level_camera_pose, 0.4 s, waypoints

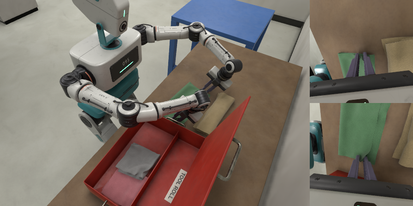R 112 883 640, -32 91 26, 71 41 -57, 15. L 297 883 848, -31 91 26, 71 41 -57, 14. Base. Camera 904, 0 76 65, 100 -1 0
R528721410468591526571541443015 L574721462469591526571541443014 B500500500

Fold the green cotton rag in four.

R529720409468591526571541443022 L575720462469591526571541442022
